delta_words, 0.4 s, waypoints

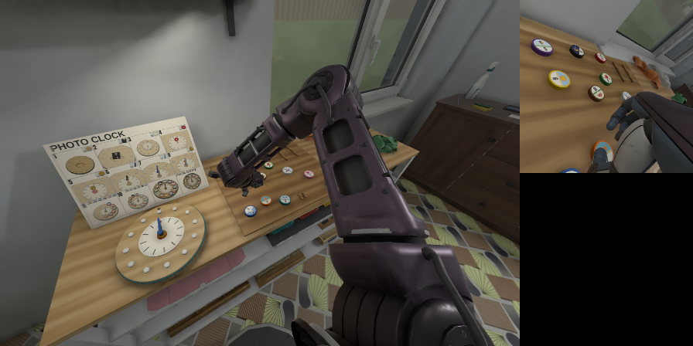R -35 464 421, 2 100 3, 44 -4 90, 15, tips 14 20 90, 14 59 92, 5 36 62, -8 33 55, -18 33 50. Base. Camera 556, 0 67 74, 100 0 0

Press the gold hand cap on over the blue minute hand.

R right 157 down 16 away 57 ccw 12 open 1t500500500i500500500m500500500r500500499l500500500 B500500500
